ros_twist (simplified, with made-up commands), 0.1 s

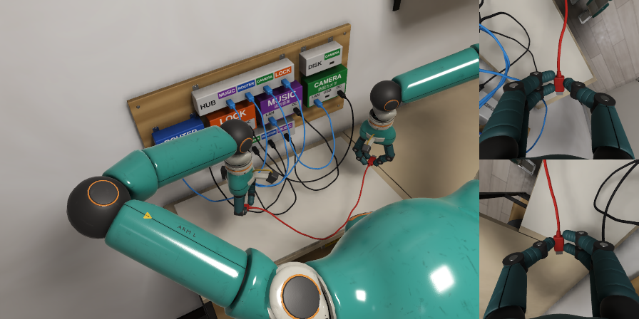R 395 -221 139, 7 -3 -100, 85 53 5, 11, tips 0 -15 145, 12 13 146, -12 14 146. L 378 171 208, 5 -1 -100, -79 61 -5, 11, tips 0 15 145, 12 -14 146, -12 -13 146. Base. Camera -198 363 980, 66 -23 -71, -42 -90 -11

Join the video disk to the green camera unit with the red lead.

right_twist: {linear: {x: 0.068, y: 0.014, z: 0.086}, angular: {x: 0.00, y: -0.02, z: 0.73}}
right_gripper: {position: 0.000}
right_thumb: {thumb_x: 0.000, thumb_y: 0.000, thumb_z: 0.000}
right_index: {index_x: 0.000, index_y: 0.000, index_z: 0.000}
right_middle: {middle_x: 0.000, middle_y: 0.000, middle_z: 0.000}
left_twist: {linear: {x: 0.048, y: -0.151, z: 0.130}, angular: {x: 0.00, y: -0.01, z: -0.72}}
left_gripper: {position: 0.000}
left_thumb: {thumb_x: 0.000, thumb_y: 0.000, thumb_z: 0.000}
left_index: {index_x: 0.000, index_y: 0.000, index_z: 0.000}
left_middle: {middle_x: 0.000, middle_y: 0.000, middle_z: 0.000}
cmd_vel: {linear: {x: 0.000, y: 0.000}, angular: {z: 0.00}}
